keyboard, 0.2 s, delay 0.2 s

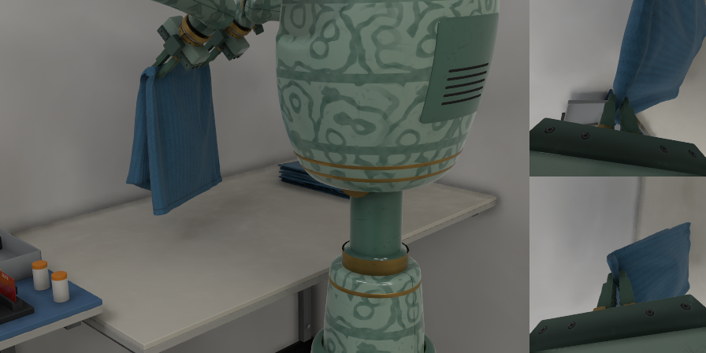R -157 194 1784, -65 64 41, 57 77 -28, 7. L -239 196 1618, -65 65 40, 58 76 -28, 9. Base. Camera 614, -1 27 96, 100 2 0

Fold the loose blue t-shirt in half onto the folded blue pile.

R> x3 L> x4
